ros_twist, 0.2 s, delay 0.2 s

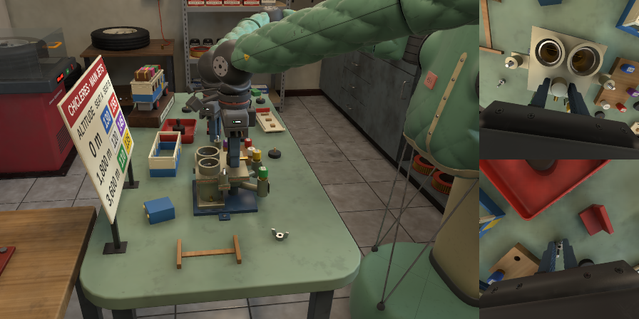R 802 -37 20, 0 0 -100, -44 -90 0, 15. L 778 260 103, 1 0 -100, 1 -100 0, 35. Base. Camera 854 1016 496, -10 -88 -46, -99 11 1

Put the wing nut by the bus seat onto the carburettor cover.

right_twist: {linear: {x: 0.000, y: 0.020, z: 0.212}, angular: {x: 0.00, y: 0.00, z: 0.00}}
right_gripper: {position: 0.000}
left_twist: {linear: {x: -0.004, y: -0.001, z: 0.049}, angular: {x: 0.00, y: 0.00, z: 0.00}}
left_gripper: {position: 0.044}
cmd_vel: {linear: {x: 0.000, y: 0.000}, angular: {z: 0.00}}
